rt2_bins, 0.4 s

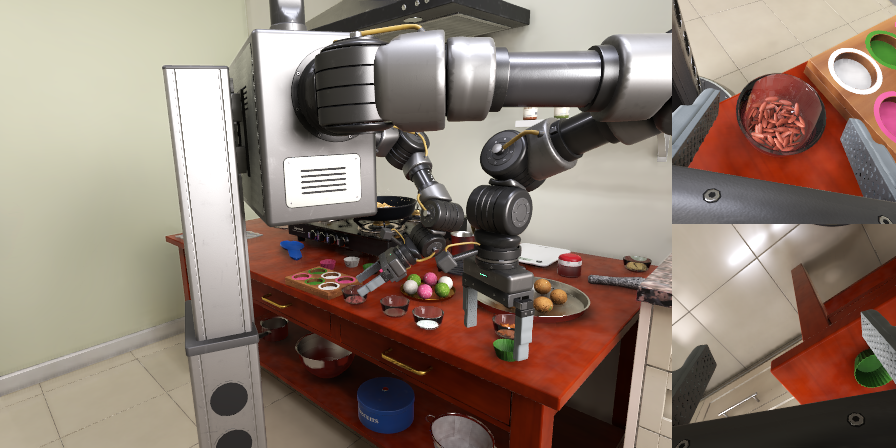R 301 -250 116, 0 0 -100, 0 100 0, 110. L 262 215 52, -78 30 -56, 36 93 0, 92. Base. Camera -141 -766 451, 32 92 -21, 94 -33 -4

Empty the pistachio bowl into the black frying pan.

0 128 128 128 128 128 128 0 113 134 114 128 128 128 42 128 128 128
